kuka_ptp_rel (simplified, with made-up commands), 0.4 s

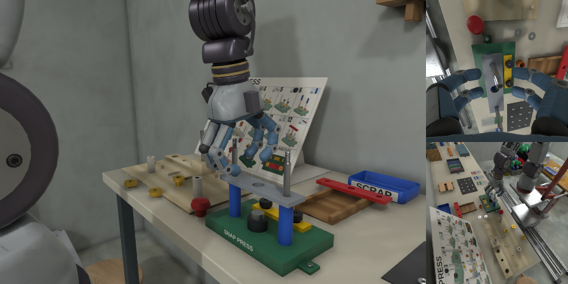R joints -11 6 138 -4 26 17, 668 65 943, 17 0 -98, 98 -4 17, 47, tips 18 -31 130, 18 32 130, -18 32 130, -18 -32 130. Torso joints 374. Camera 325 -316 1104, 57 79 -22, 81 -59 -2

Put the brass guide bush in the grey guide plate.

PTP_REL {A1 -12.44, A2 6.64, A3 -6.79, A4 -2.11, A5 4.42, A6 21.46}
GRIP(47.1)
